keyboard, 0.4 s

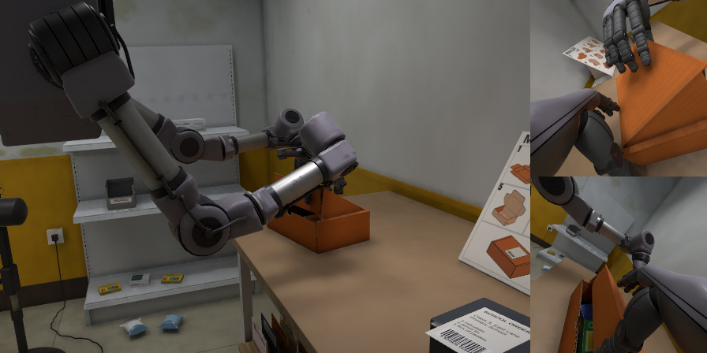R 85 252 1059, -2 94 35, -6 -35 94, 96, tips 15 -10 123, 26 106 124, 5 106 126, -16 106 122, -39 101 104. L 132 304 1201, 5 100 -6, -66 8 75, 96, tips 15 12 123, 26 -104 125, 5 -106 125, -16 -106 122, -40 -102 103. Base. Camera 387, -1 21 98, 100 5 0

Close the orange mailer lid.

R> a2 f3 s1 thumb 2 1 0 L> x9
